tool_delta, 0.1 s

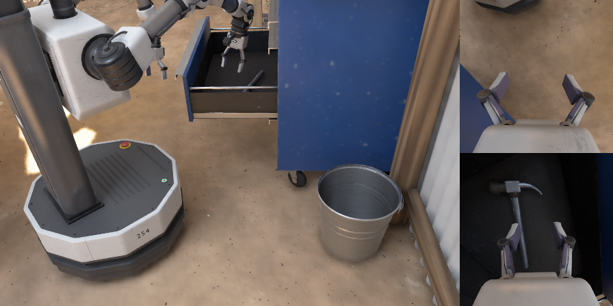R -39 728 1512, -25 96 -10, -88 -18 44, 60. L -381 813 1623, -6 97 -23, -76 11 64, 96. Camera 1237, -4 61 79, 100 7 0

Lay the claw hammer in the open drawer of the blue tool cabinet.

R519529459488513500500 L500500500500500500500
